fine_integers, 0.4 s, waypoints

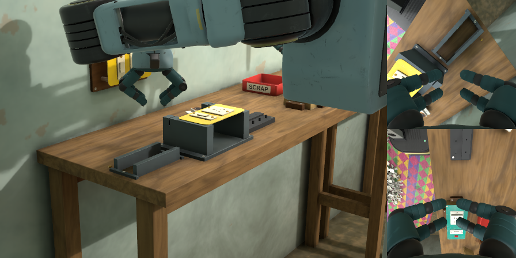R 397 -431 143, 0 0 -100, 100 0 0, 14, tips 19 -15 109, 19 15 109, -19 15 109, -19 -15 110. L 476 27 106, 2 0 -100, 72 70 1, 26, tips 19 20 109, 19 -22 109, -19 -22 109, -19 22 110. Base. Camera -313 898 434, 59 -75 -31, -79 -62 0
39653,-43055,14304,22185,22216,-13,1375,1858,-1501,10927,1857,1494,10927,-1857,1515,10923,-1857,-1544,10954,47644,2701,10558,12186,28820,149,2643,1857,2027,10886,1857,-2236,10944,-1857,-2205,10935,-1857,2240,10951,0,0,0

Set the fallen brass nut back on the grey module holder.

39666,-43033,14312,22169,22202,-11,1342,1858,-1505,10922,1857,1503,10919,-1857,1561,10937,-1857,-1536,10963,50806,10849,8581,4040,31141,171,1566,1857,1427,10723,1857,-1520,10718,-1857,-1494,10708,-1857,1527,10724,0,-1,-1
